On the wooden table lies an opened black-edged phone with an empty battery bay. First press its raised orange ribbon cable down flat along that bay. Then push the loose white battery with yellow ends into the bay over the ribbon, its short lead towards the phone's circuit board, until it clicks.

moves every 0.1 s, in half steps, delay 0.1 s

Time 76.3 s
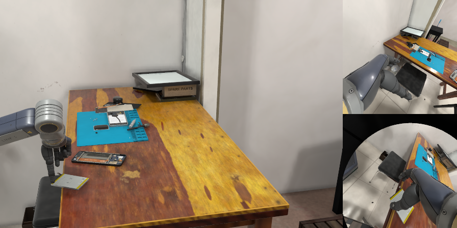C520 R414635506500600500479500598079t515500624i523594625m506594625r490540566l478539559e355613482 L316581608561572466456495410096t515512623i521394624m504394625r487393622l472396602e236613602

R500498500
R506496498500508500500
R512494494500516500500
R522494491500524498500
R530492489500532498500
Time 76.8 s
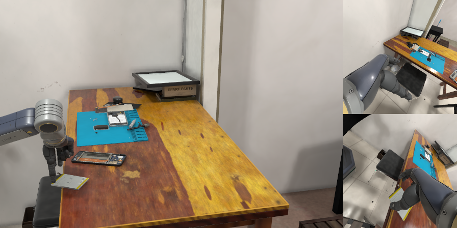C520 R416635505499600500485500599079t515500624i523594625m506594625r490540566l478539559e355613483 L316581608561572466456495410096t515512623i521394624m504394625r487393622l472396602e236613602

R532490487500536500500
R532490487500536500500
R532490487500534500500
R530492489500534500500
R524500491500526498500
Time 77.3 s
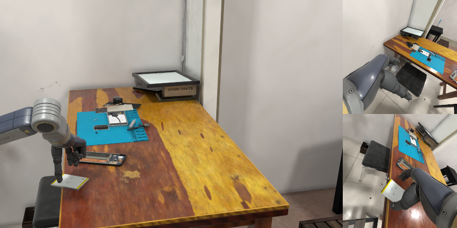C520 R425633502499600500517500599079t515500624i523594625m506594625r490540566l478539559e356612483 L316581608561572466456495410096t515512623i521394624m504394625r487393622l472396602e236613602

R516508494500518498500
R506516496
R500520500
R498520500
R496518500
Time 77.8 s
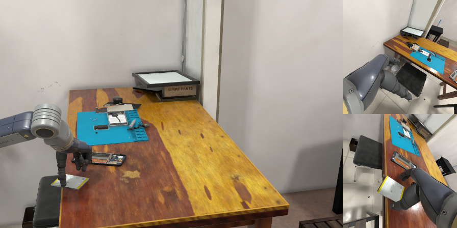C520 R429636501500600500531500595079t515500624i523594625m506594625r490540566l478539559e355613484 L316581608561572466456495410096t515512623i521394624m504394625r487393622l472396602e236613602

R496514498
R498510498t500505500i500494500m500496500
R498506500t500506500m500495500
R498502500t500506500i500494500m500495500
Rt500505500i500496500m500495500
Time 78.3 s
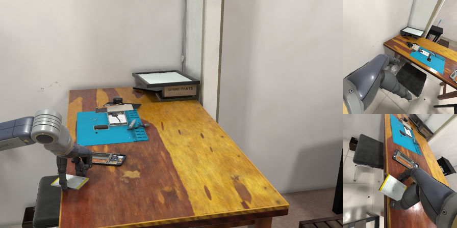C520 R429639501500600500530500595071t515504624i523589625m506592625r490540566l478539559e354614484 L316581608561572466456495410096t515512623i521394624m504394625r487393622l472396602e236613602

Rm500495500
Rm500495500
Rt500506500i500497500m500498500
Rt500510500i500495500m500497500r500501498l500500498
Rt500514500i500494500m500495500r500500497l501500497
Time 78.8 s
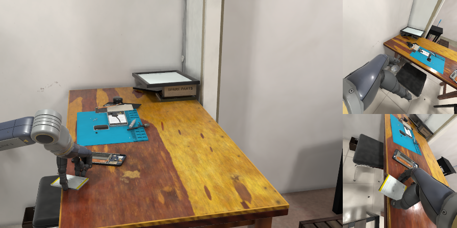C520 R429639501500600500530500595064t515507624i523585625m506587625r490540566l478539559e354614484 L316581608561572466456495410096t515512623i521394624m504394625r487393622l472396602e236613602

Rt500506500i500496500m500497500
Rt500499500i500499500m500502500r500500497l501501498
hold
R496502500500494500500r499501500l500500501
R496502502500488500500
R494502502500478500500r500500502
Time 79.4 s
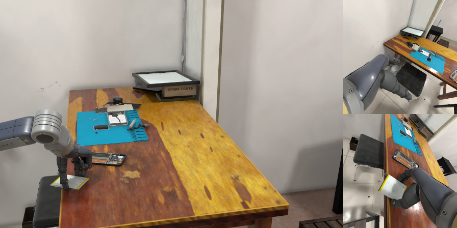C520 R429639501500600500529500596061t515509624i524584625m506587625r490541562l479540556e354613484 L316581608561572466456495410096t515512623i521394624m504394625r487393622l472396602e236613602

R494502504500470500500
R492502504500464500500
R492500504500464500500
R492500504500464502500
R492502504500464502500
